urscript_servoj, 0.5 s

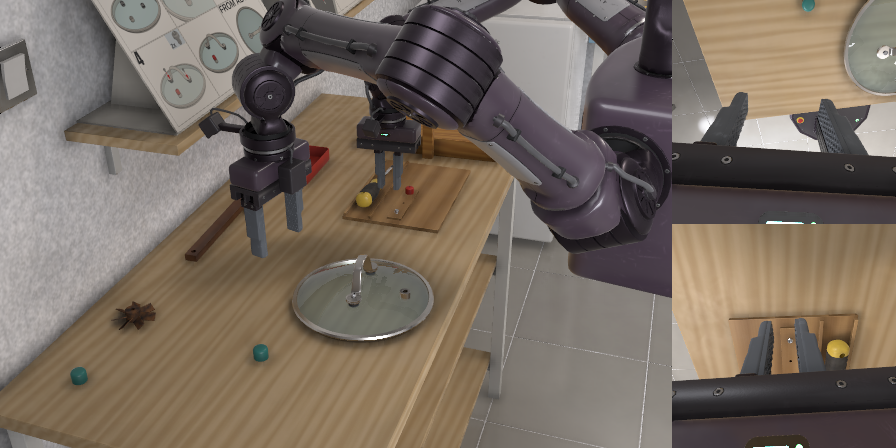R joints 118 28 -128 90 -66 25 48, 540 -180 118, 0 0 -100, 98 19 0, 20. L joints 154 40 -146 102 -76 41 129, 469 298 273, 0 0 -100, -9 -100 1, 66. Torso joints 673. Base. Camera -89 1085 830, 44 -75 -49, -87 -49 -4
servoj([2.0633, 0.4952, -2.2313, 1.5673, -1.1551, 0.4302, 0.8295]) # right
rq_move(209) # right
servoj([2.6836, 0.7068, -2.5395, 1.7838, -1.3278, 0.7231, 2.2496]) # left
rq_move(101) # left
set_torso([0.673])
set_base([0.000, 0.000, 0.0000])

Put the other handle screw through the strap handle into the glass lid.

servoj([1.9477, 0.6106, -2.2422, 1.4532, -1.1545, 0.3534, 0.6241]) # right
servoj([2.6854, 0.7068, -2.5401, 1.7836, -1.3293, 0.7240, 2.2481]) # left
set_base([0.000, 0.000, -0.0001])
